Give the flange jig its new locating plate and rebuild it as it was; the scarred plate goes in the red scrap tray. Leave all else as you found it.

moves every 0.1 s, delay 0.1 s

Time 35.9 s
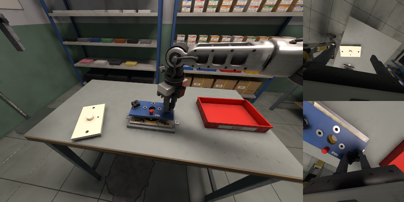C540 R518577331500600500578500562037e582516299 L390522329500600500497500600110e385493262 E501540

hold
R500500500500504500500
R500500500500524500500
R500500500500545500500
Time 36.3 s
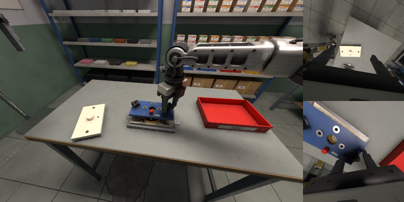C540 R518577331500600500580500560052e582516299 L390522329500600500497500600110e385493262 E501540

R500500500500555500500e498493499
R500500500500557500500
R499500500500556500500
R500500500500556500500
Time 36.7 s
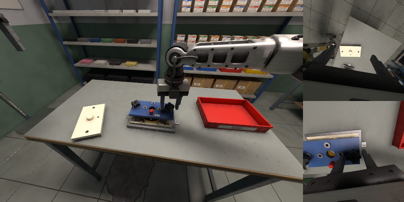C540 R518577331500600500599500489052e581514298 L390522329500600500497500600110e385493262 E501540

R500500500500557501500e499491498
R500500499500557501500
R500499500500556500500
R500500500500556500500
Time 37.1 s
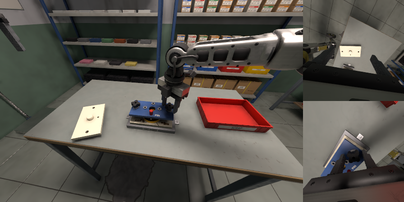C540 R518577331500600500548500412052e580510298 L390522329500600500497500600110e384493262 E501540

R500500500500557500500e496490498
R500500499500557500500
R500500500500557500500
R500500500500556500500
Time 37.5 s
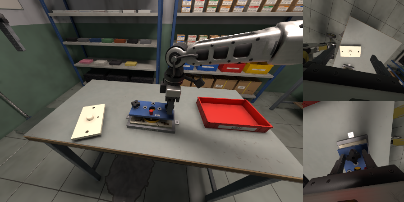C540 R518577331500600500475500403052e579507297 L390522329500600500497500600110e385493262 E501540

R500500501500556500500e495489497
R500500500500557500500
R500500500500557500500
R500500500500556500500
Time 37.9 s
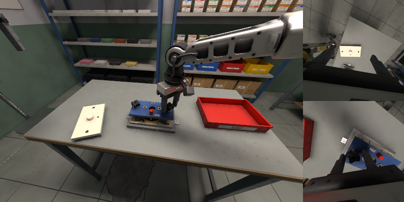C540 R518577331500600500410500455052e577503296 L390522329500600500497500600110e385493263 E501540

R500500500500556500500e493487496
R500500500500557500500
R500499500500557500500
R500499500500552500460
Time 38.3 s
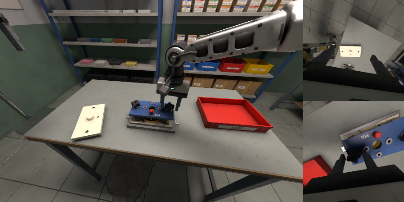C540 R518577331500600500408500538052e575498294 L390522329500600500497500600110e385493263 E501540

R500500500500532500460
R500500500500512500460
R500500500500502500490
R500500500500496500490
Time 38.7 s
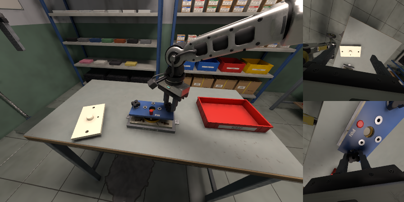C540 R518577331500600500438500579032e573495293 L390522329500600500497500600110e385493263 E501540

R500500500500476500490
R500500500500455500500
R500500500500445500500
R500500500500443500500e506510504
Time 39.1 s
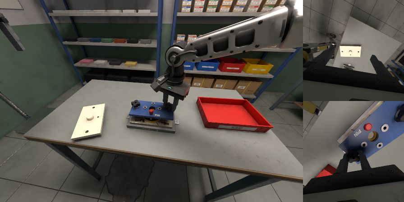C540 R518577331500600500410500543032e575499294 L390522329500600500497500600110e385493262 E501540

R500500500500443500500
R500500500500443500500
R500500500500444500500
R500500500500444500500
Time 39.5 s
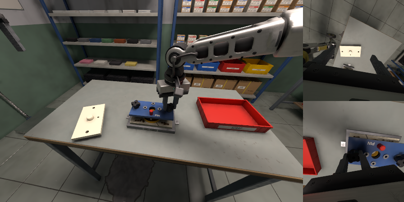C540 R518577331500600500408500460032e578504296 L390522329500600500497500600110e384493262 E501540

R500500500500443500500e503508502
R500500500500443500500
R500500500500443500500
R500500500500443500500
